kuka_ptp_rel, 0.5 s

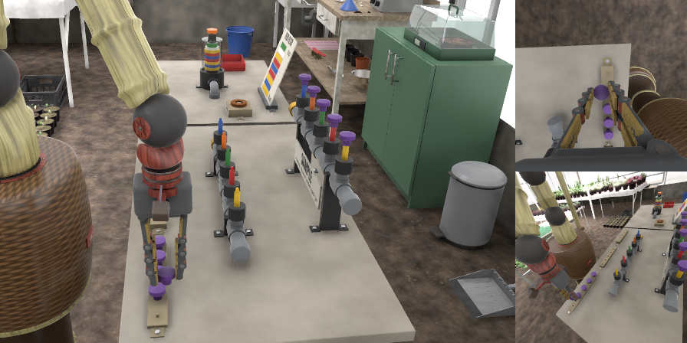R joints 38 6 38 102 0 34 -134, 407 -291 95, 0 0 -100, -99 -11 0, 30. Torso joints 249. Camera 504 -1079 697, 6 89 -46, 100 -5 4

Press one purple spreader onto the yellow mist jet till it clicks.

PTP_REL {A1 -12.27, A2 -3.32, A3 -2.88, A4 0.60, A5 0.06, A6 5.58, A7 12.23}
GRIP(20.9)
